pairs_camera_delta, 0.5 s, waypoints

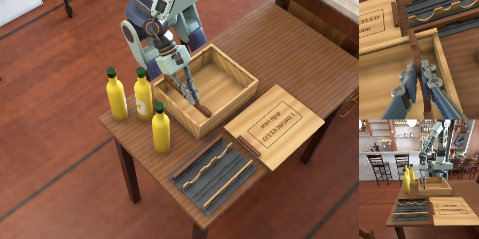R 46 -75 1429, 44 81 39, -74 57 -36, 10. Base. Camera 1287, 1 -53 -85

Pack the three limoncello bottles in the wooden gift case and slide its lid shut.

position x=-1 y=+27 z=+43 grip=-10 | base forward=+0 left=+0 turn_left=+0.0
